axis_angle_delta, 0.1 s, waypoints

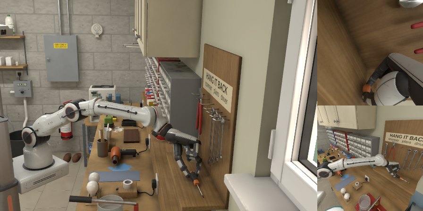R 239 -902 26, -31 -49 -82, 74 -66 11, 5, tips 22 48 176, 23 85 178, 10 64 89, -14 60 80, -31 59 72. Camera -761 -1529 651, 75 61 -28, 64 -77 2

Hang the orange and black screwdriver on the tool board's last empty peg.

position: 0.2 1.6 0.5; rotation: 0.46 -0.85 -0.27 17.1; gripper: 0.0; thumb: 0.1 1.2 -0.3; index: 0.1 -1.2 -0.4; middle: 0.0 0.0 0.0; ring: 0.0 0.1 0.0; little: 0.1 -0.1 0.1
